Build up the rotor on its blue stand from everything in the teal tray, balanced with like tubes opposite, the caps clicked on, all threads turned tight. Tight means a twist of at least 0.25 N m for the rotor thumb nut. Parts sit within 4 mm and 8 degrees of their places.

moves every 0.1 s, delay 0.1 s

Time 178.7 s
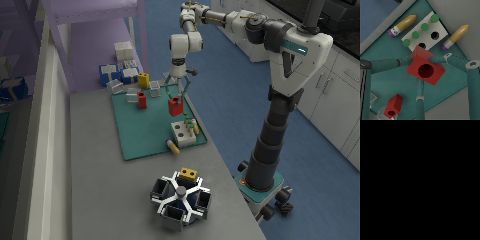C542 R497705516499600498422498437039t500477698i523514699m476514699e513633610

R513498431499490501500e468527438
R514498431499490501500e472523435
R515498431499490501500e477521434
R515498432499490501500t500513496i473490491e482519433
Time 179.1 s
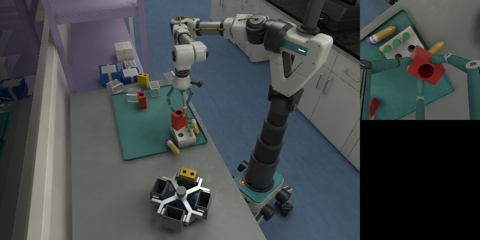C542 R501706492499600497430497428039t500477698i523514699m477515699e500644587

R516498432499491501500e487517432
R516498432499491501500e491513432
R517499432499490501500e495510432
R518498432499490501500t500513497i473490491m527491491e498506434
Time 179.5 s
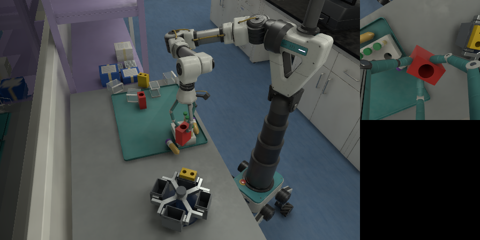C542 R506706468499600497439497421039t500478698i523514699m476515699e495650562

R518498432499490501500
R519498433499490501500
R519498433499490501500
R520498433499490501500
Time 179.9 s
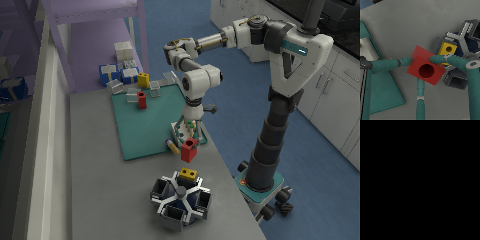C542 R512706444499600497449497414039t500478698i524514699m477515699e495652537

R521498433499490501500
R521498434499490501500t500511497i472491491
R521498434498490501500
R521498436498491501500
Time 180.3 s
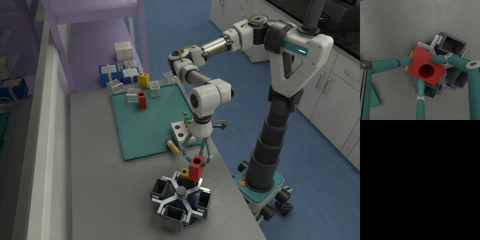C542 R519706421499600497460497408039t500478698i523515699m477515699e501651514

R519498446498492501500e524490452
R515498459499494501500e520490464
R509498476
hold
